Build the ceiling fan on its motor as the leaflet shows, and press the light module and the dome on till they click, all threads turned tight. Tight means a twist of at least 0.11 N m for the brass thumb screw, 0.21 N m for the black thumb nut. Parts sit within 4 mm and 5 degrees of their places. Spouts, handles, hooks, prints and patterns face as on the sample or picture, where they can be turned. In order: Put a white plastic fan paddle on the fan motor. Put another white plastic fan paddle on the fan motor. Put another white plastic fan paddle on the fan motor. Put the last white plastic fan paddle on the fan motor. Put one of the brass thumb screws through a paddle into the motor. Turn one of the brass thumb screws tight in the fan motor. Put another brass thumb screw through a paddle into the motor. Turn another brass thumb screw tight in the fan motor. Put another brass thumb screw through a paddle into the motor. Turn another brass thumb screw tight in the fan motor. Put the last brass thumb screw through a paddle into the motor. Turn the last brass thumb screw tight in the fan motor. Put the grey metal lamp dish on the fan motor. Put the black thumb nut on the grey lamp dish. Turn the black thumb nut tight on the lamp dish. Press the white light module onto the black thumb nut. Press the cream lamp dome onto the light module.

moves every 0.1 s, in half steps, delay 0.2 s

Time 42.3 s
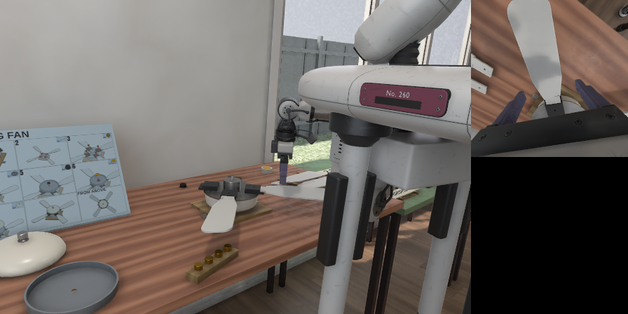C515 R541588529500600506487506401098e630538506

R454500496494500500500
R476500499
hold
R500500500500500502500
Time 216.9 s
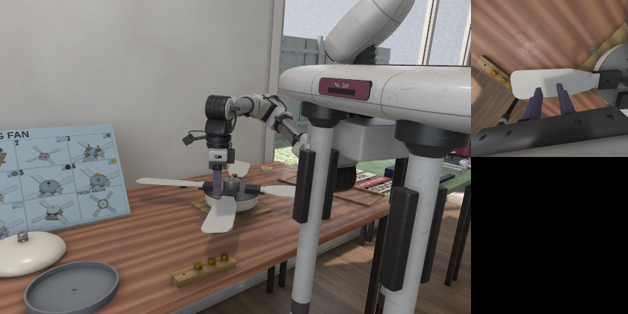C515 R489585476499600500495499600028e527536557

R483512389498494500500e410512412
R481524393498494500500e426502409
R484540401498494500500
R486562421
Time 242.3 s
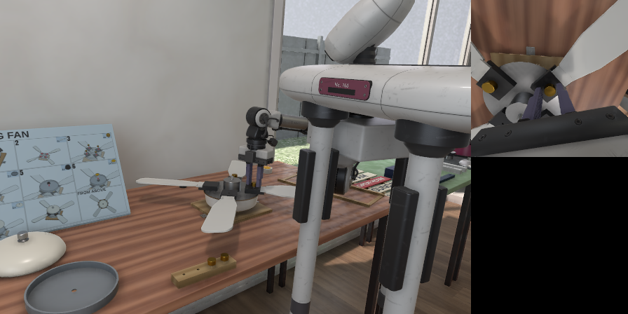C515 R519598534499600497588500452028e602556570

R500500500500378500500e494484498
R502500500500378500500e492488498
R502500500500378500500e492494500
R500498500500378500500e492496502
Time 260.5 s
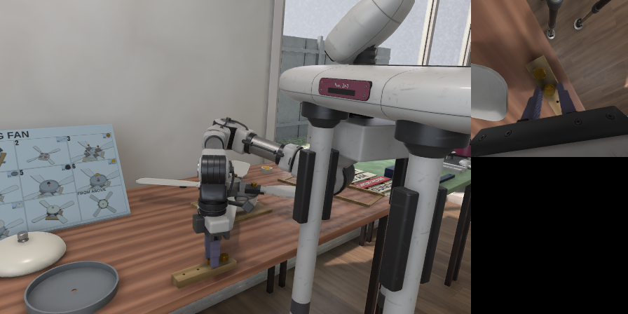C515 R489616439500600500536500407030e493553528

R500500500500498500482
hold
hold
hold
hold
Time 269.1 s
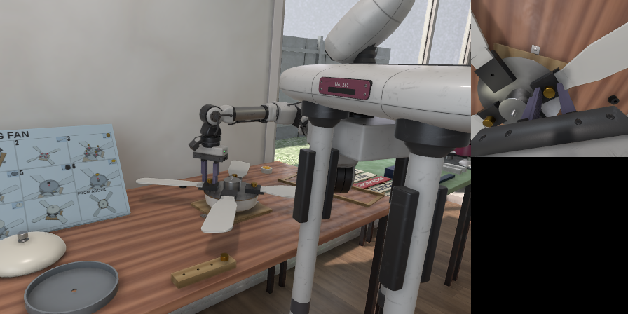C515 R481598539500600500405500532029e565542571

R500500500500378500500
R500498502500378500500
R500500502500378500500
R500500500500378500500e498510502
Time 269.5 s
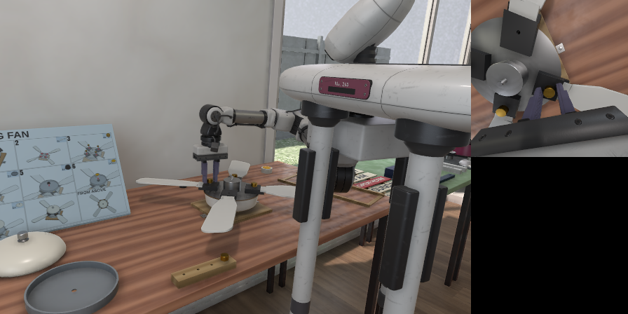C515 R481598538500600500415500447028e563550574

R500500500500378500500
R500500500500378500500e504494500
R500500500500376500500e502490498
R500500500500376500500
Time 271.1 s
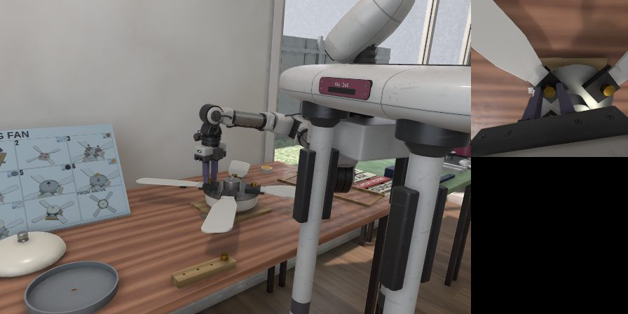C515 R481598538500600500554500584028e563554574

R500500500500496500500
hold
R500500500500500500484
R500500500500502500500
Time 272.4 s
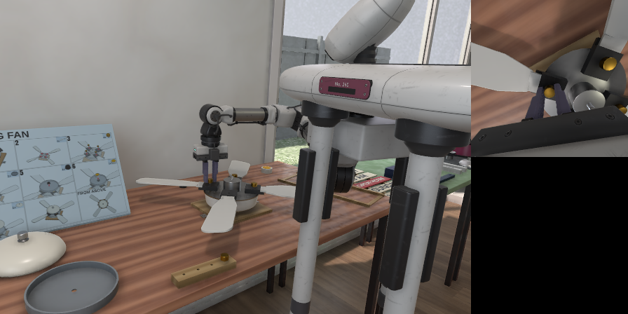C515 R481598539500600500596500529020e565544572

R500500498500622500500e498506502
R498500498500622500500e498500500
R498500498500622500500e498496498
R498500498500622500500e498500500
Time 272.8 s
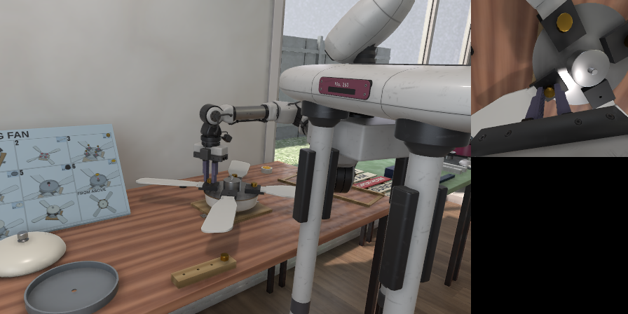C515 R481598539500600500582500443020e565541571

R498500498500622500500e498506502
R498500498500624500500e498506502
R498500500500624500500
R498500500500622500500e500500500
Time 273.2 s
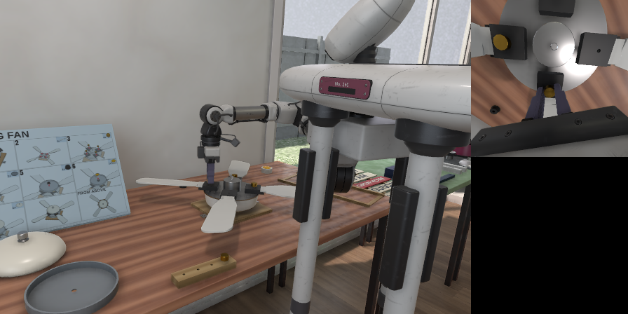C515 R482598539500600500507500400020e565541571

R498500500500622500500e500504502
R498500500500622500500e498512504
R498500500500622500500
R498500500500622500500e500500500
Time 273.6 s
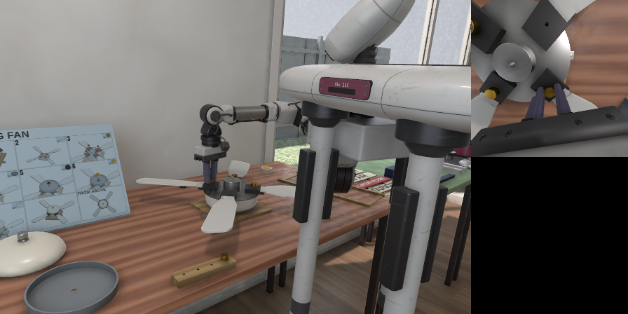C515 R481598539500600500426500432020e565541571

R498502500500622500500e500500500
R498502500500614500510
R498502500500574500508
R500502500500522500500
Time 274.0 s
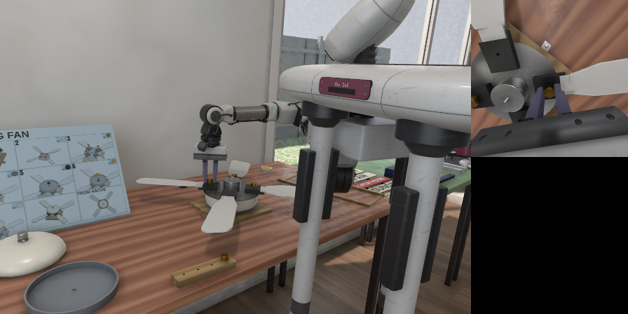C515 R481598539500600500401500515020e566540571

R500500500500456500500
R500498500500406500500e495538514
R500500500500382500500
R500502502500378500500
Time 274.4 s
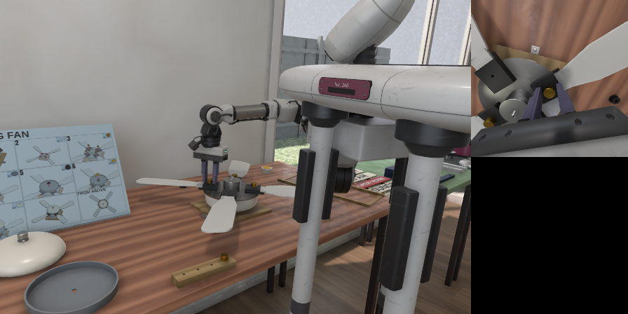C515 R481598539500600500406500534028e566538570

R500500500500378500500
R500500500500378500500
R500500500500378502500e492540508
R500500500500378502500
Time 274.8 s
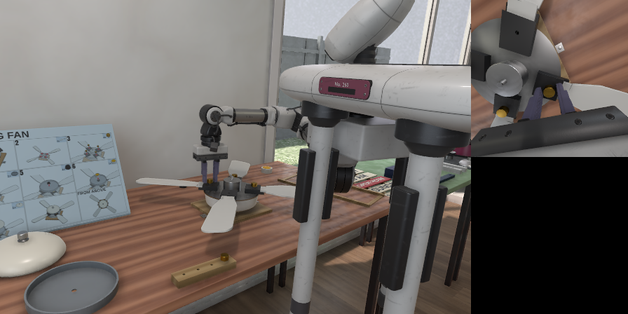C515 R481598539500600500414500449028e564547573

R500500500500378500500e494522504
R500500500500376500500e500498500
R500500500500376500500
R500500500500378500500e504492500
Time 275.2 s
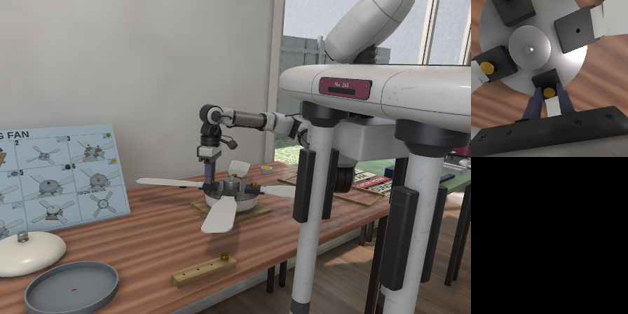C515 R481598539500600499486499401028e563554574

R500500500500378500500
R500500502500378500500e498510502
R500500500500378500500e504494500
R500500500500378500500
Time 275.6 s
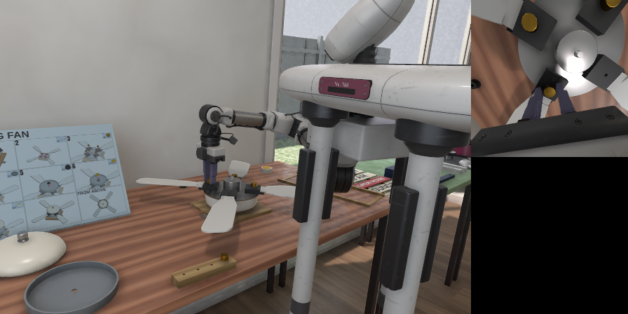C515 R481598539500600500569500427028e562554574

R500500500500378500500e500508502
R500502500500378500500e504494500
R500500500500378500500
R500498500500376500500e498504500
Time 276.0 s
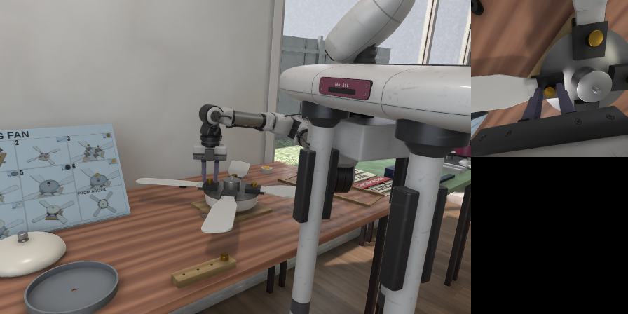C515 R481598539500600500600500508028e562555574

R498500500500376500500e500492498
R500500500500386500500
R502500500500428500500
R500502500500472500500
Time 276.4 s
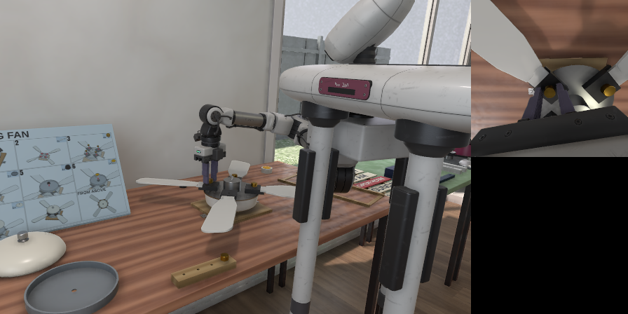C515 R481598539500600501555500583028e563554574

hold
hold
R500500500500502500483
R500500500500512500500
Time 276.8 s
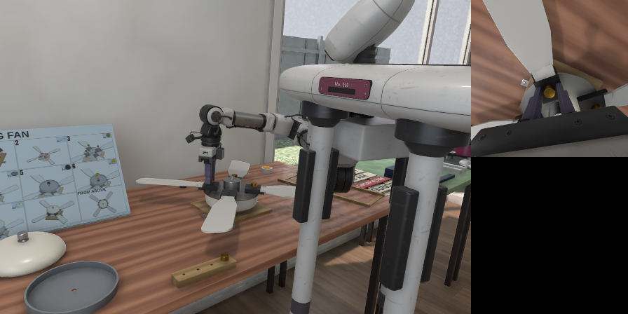C515 R481598539500600501525500597028e562555574

R500500500500552500500
R500500500500596500500
R500500500500618500500
R500500500500622500500
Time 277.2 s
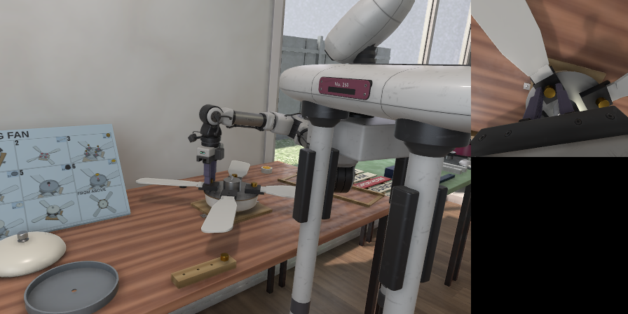C515 R481599539500600501549499587021e563554574

R500500498500622500500
R500500498500622500500
R500500498500622500500e509456488
R500500498500622500500e506474492
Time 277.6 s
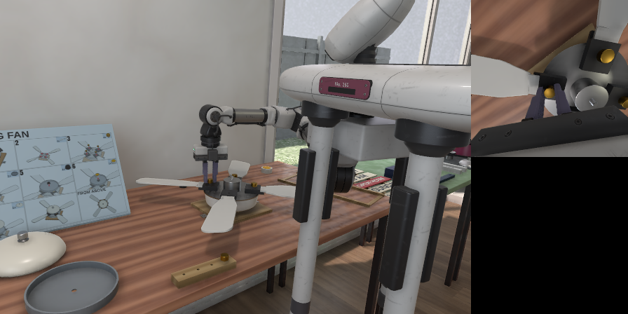C515 R481599539500600501599500516020e564546573

R500500498500622500500e502490496
R498500498500622500500e500504502
R498500498500622500500e500502502
R498500498500622500500e502496500
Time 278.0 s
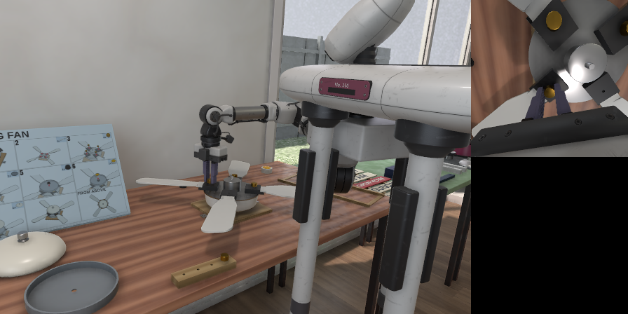C515 R481599539501600500574500433020e565541571

R498500498500622500500e500500500
R498500498500622500500e500502500
R498500500500622500500e500506502
R498500500500622500500e500494498
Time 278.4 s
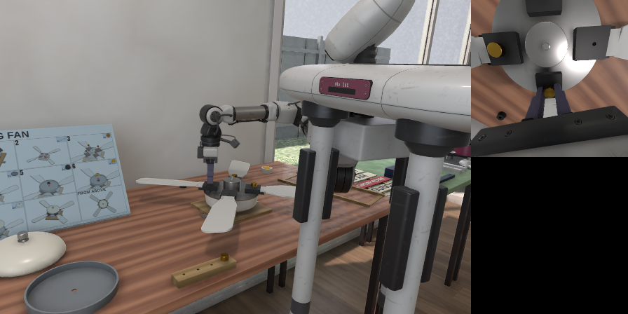C515 R482599539500600500494500400020e565540571

R498500500500622500500e498504502
R498500500500624500500e500500500
R498500500500624500500e498508502
R498500500500622500500e500496498
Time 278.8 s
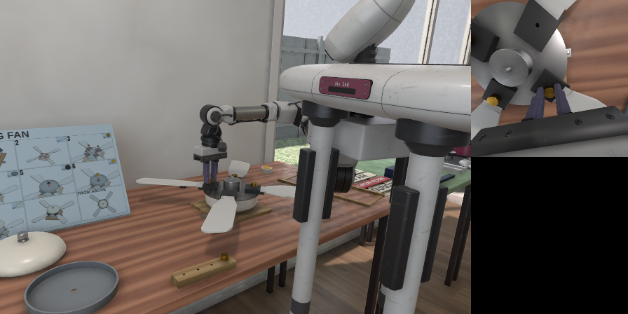C515 R481599539500600499418499442020e566541571

R498500500500622500500e498502500
R498500500500614500510e498500500
R498500500500574500508
R500500500500522500500
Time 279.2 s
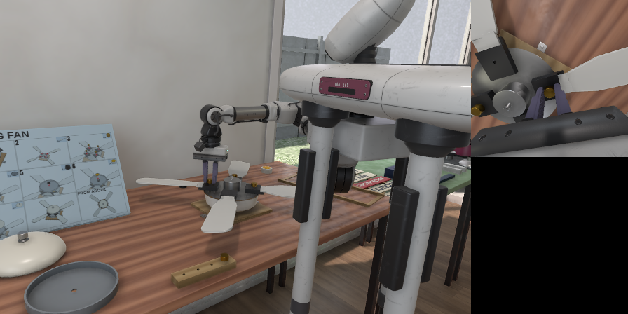C515 R481599538499600500404499528020e566541571

R500500500500456500500
R500500502500406500500
R500500500500382500500e491544512
R500500500500378500500
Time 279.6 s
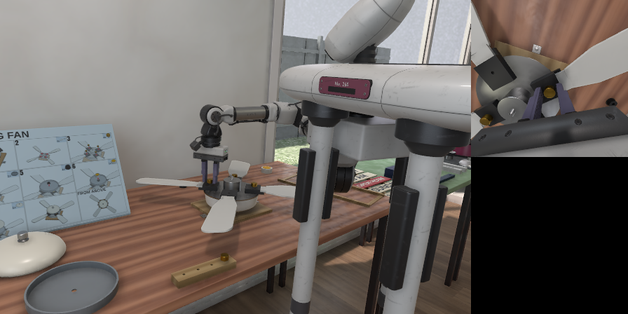C515 R481599539499600500404499526028e566541571

R500500500500378500500
R500500500502378500500
R500500500500376500500e488538507
R500500500500376500500e498518504
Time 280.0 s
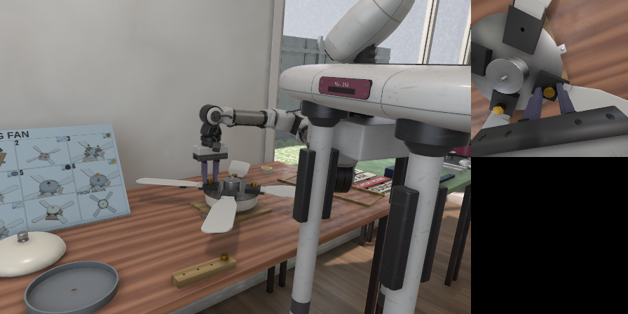C515 R481599539500600499419499442028e564550573

R500500502500378500500e500500500
R500500500500378500500
R500500500500378500500e500498500
R500500500500378500500e504492500
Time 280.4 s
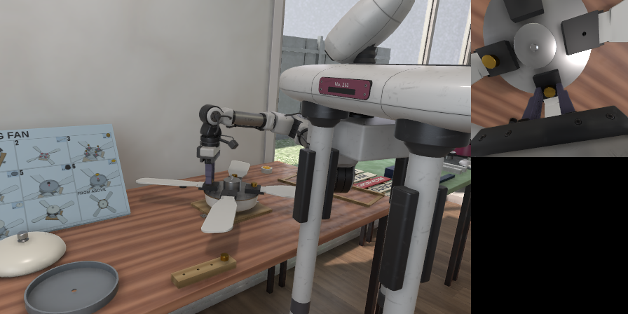C515 R481599539500600500495500400028e563554574

R502500500500378500500
R500500500500378500500e504494500
R500500500500378500500
R500498500500378500500e500502500
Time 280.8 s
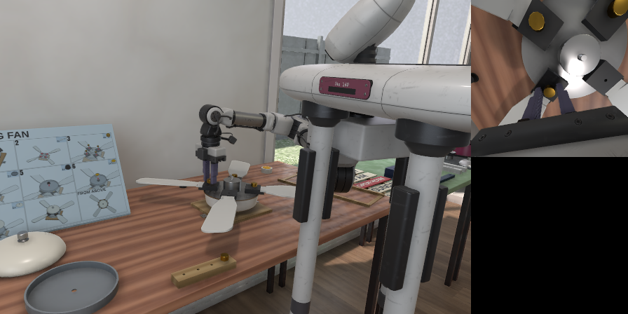C515 R481599539500600500575500434028e562554574

R498500500498376500500e502498500
R500500500500376500500
R500500500500378500500e500500500
R500500500500378500500e502490498
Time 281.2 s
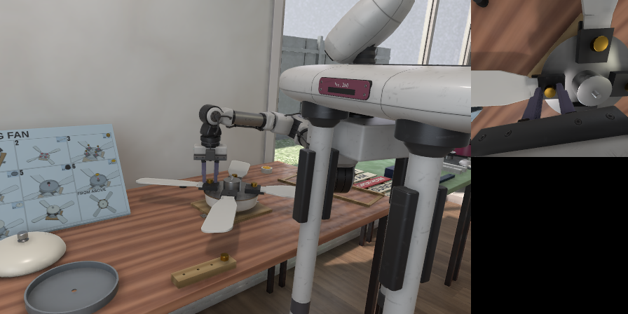C515 R481598539500600500598500518028e563554574

R500500500500378500500
R500500500500386500500
R500500500500428500500
R500500500500472500500
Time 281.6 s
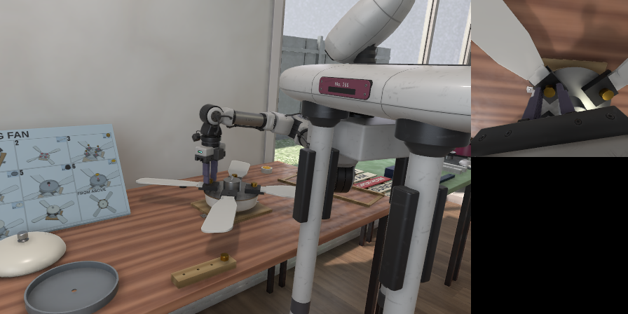C515 R481598539500600500548500588028e563554574

hold
hold
R500500500500502500484e502488498
R500500500500510500500e510468496
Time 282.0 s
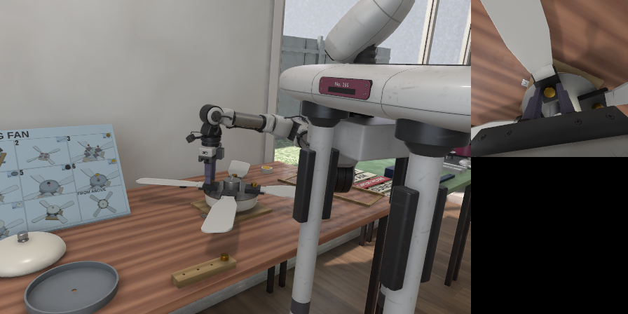C515 R481598539500600500527500596028e562557575

R500500500500552500500e514450491
R500500500500596500500
R500500500500618500500
R500500500500622500500e504478494
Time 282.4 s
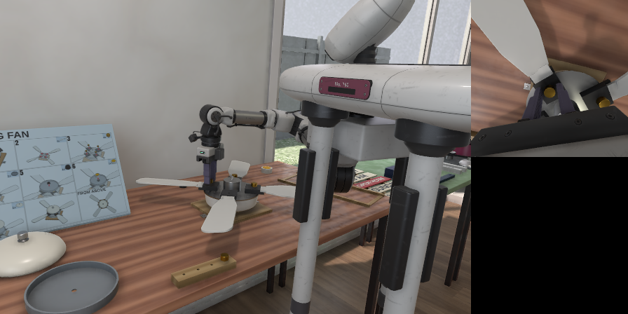C515 R481599539500600501551500586022e563551574

R500500500500622500500
R500500498500622500500
R500500498500622500500e504472492
R500500498500622500500e502490498
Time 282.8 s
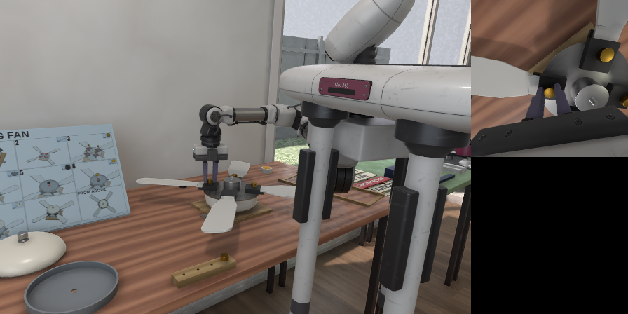C515 R481599539500600501599500514020e565544572

R500500498500622500500e500506502
R498500498500622500500
R498500498500622500500e500504502
R498500498500622500500e500502502
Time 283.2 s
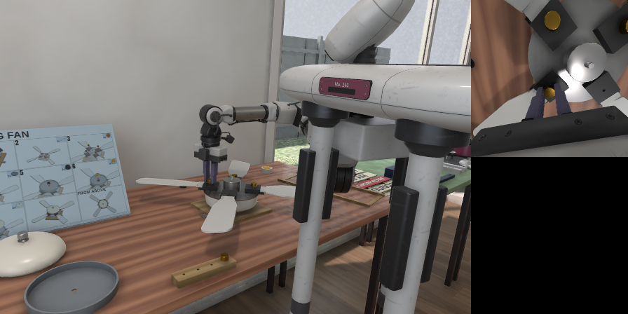C515 R481599539500600500573500432020e565541571

R498500498500622500500e498510504
R498500498500624502500e502498500
R498500500500624502500e502504502
R498500500500622500500e500500500
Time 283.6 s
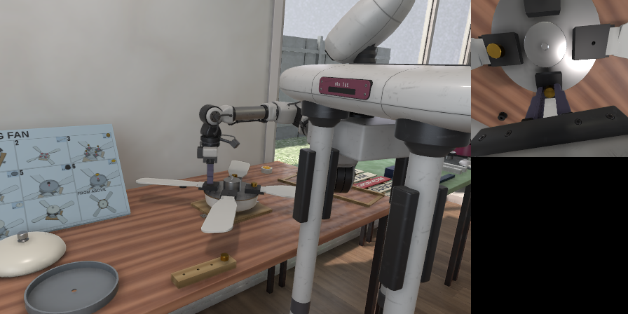C515 R482599539500600500492500400020e565541571

R498500500500622500500e498508502
R498500500500622500500e500500500
R498500500500622500500e500496498
R498500500500622500500e500496498
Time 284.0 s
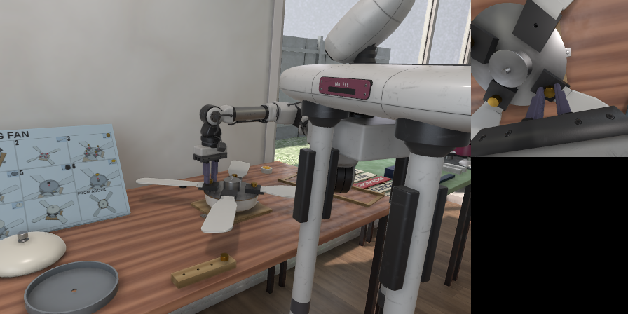C515 R481599539500600499417500444020e565541571

R498500500500622500500e498492496
R498500500502616500510e498504502
R500500500500574500508
R500500500500522500500
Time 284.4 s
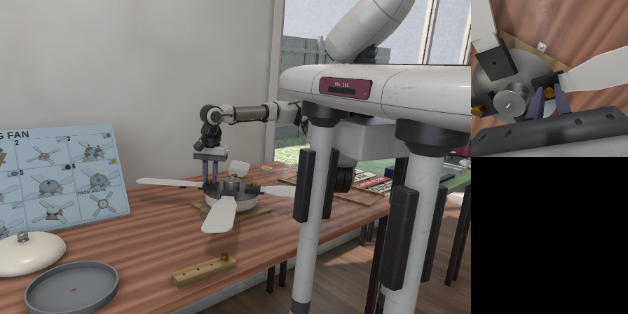C515 R481599539499600500404499529020e566540571

R500500500500456500500
R500500500500404500500e490538510
R500502500500382500500
R500500502500378500500
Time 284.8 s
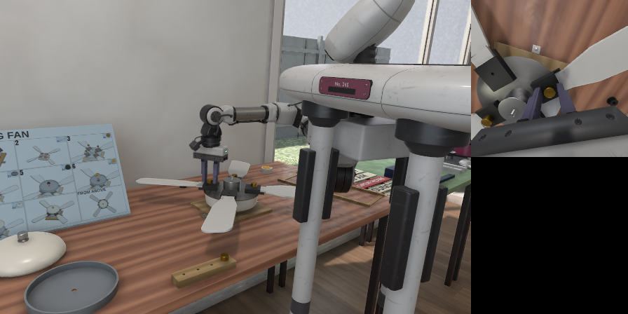C515 R481599538499600500404499528028e565542571

R500500500500378500500
R500500500500378500500
R500500500500378500500e488538507
R500500500500378500500e498510502
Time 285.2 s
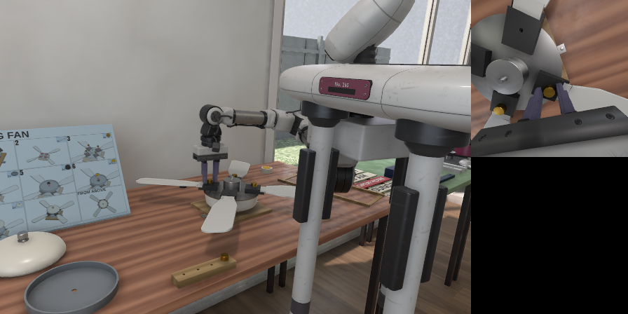C515 R481599539500600499418499443028e564550574

R500500500500378502500
R500500500500378500500e500498500
R500500500500376500500e500490498
R500500500500376500500
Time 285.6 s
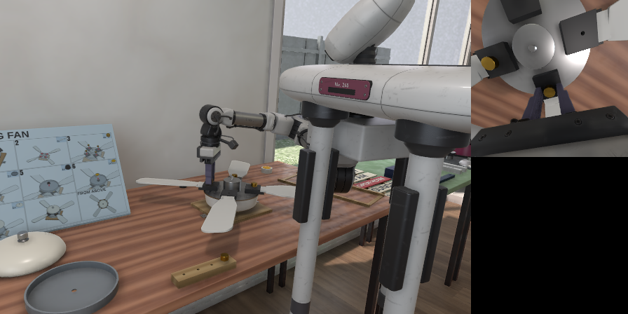C515 R481599539500600500493500400028e563554574

R500500500500378500500e498502500
R500500500500378500500e500492498
R500500500500378500500
R500500500500378500500e500500500
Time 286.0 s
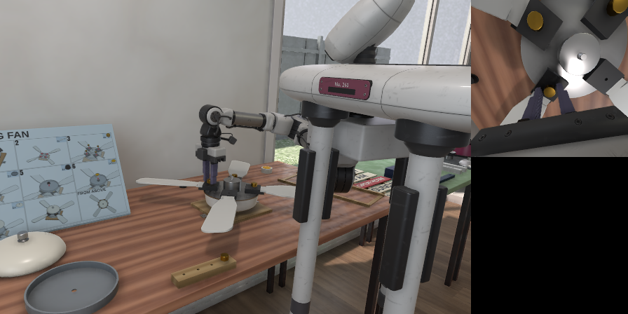C515 R481599539500600500574500433028e562554574

R500500500500378500500e504494500
R500500500500378500500
R500500500500378500500e502498500
R500502500500378500500e504496500
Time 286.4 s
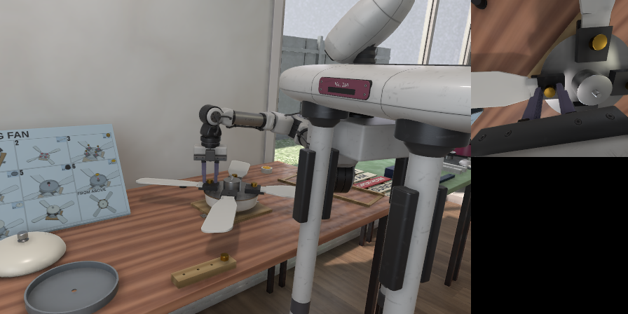C515 R481599539500600501599500516028e563553574

R500500500500378500500
R500500500500384500500e498496498
R500500500500426500500e504478496
hold
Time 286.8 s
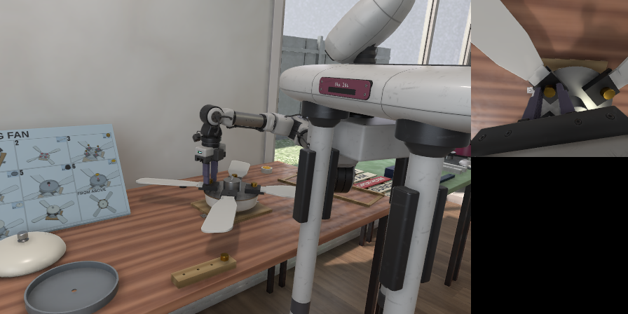C515 R481599538499600500550500587028e563555574

R500500500500496500500
hold
hold
R500498500500502500483
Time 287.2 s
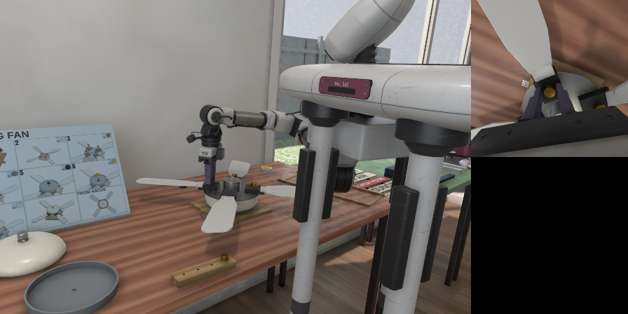C515 R481599539499600501529500596028e563552574

R500500500500510500500
R500500500500552500500
R500500500500596500500
R500500500500616500500
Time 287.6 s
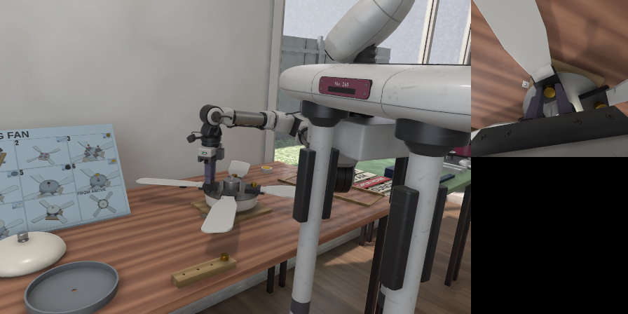C515 R481599539499600501536500593021e563552574

R500500500498620500500
R500500500500622500500
R500500500500622500500
R500500500500620500500e502488496
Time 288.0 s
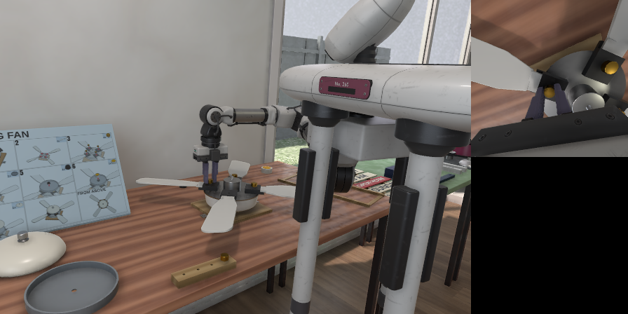C515 R481599539500600500594500535020e564545572

R500500500500620500500
R498500498500622500500e500500500
R498500498500622500500e500500500
R498500500500622500500e500510504
